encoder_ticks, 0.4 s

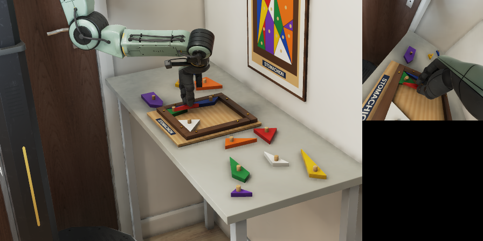R joints 43 7 84 36 -107 -109, 414 -161 61, -1 3 -100, 31 95 3, 1, tips 20 45 149, 31 64 150, 8 67 150, -13 51 70. Torso joints 803. Base. Camera -394 -1739 834, 40 81 -43, 88 -47 -6
2534,2128,3004,2456,834,811,1,20,45,149,31,64,150,8,67,150,-13,51,70,803,0,0,2048

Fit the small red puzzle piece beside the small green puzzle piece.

2534,2128,3000,2455,838,810,0,20,50,147,30,62,150,8,64,149,-13,51,71,803,0,0,2048
